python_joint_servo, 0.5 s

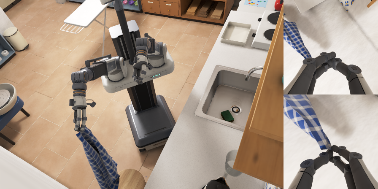R joints 18 129 198 0 -63 -47, 719 -391 1486, 87 -29 -41, 49 61 62, 0, tips 0 -2 145, 12 9 148, -12 -4 145. L joints -23 136 45 0 -57 -133, 569 -51 1487, 91 -38 -19, 40 62 67, 0, tips 0 -4 139, 12 4 142, -12 5 142. Torso joints 689. Camera 1329 -107 2336, -62 4 -78, 28 94 -17
right.servo_j([0.319, 2.252, 0.198, 0.001, -1.102, -0.825])
right.gripper.move(0.000)
right.move_thumb(0.000, -0.002, 0.145)
right.move_index(0.012, 0.009, 0.148)
right.move_middle(-0.012, -0.004, 0.145)
left.servo_j([-0.405, 2.375, 0.045, -0.007, -0.992, -2.323])
left.gripper.move(0.000)
left.move_thumb(0.000, -0.004, 0.139)
left.move_index(0.012, 0.004, 0.142)
left.move_middle(-0.012, 0.005, 0.142)
torso.move(0.689)

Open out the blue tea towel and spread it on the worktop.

right.servo_j([0.303, 2.287, 0.204, 0.016, -1.056, -0.766])
right.move_thumb(0.000, 0.025, 0.126)
right.move_index(0.012, -0.019, 0.133)
right.move_middle(-0.012, -0.022, 0.133)
left.servo_j([-0.358, 2.386, 0.041, 0.005, -1.158, -2.317])
left.gripper.move(0.051)
left.move_thumb(0.000, 0.036, 0.143)
left.move_index(0.012, -0.034, 0.148)
left.move_middle(-0.012, -0.037, 0.148)
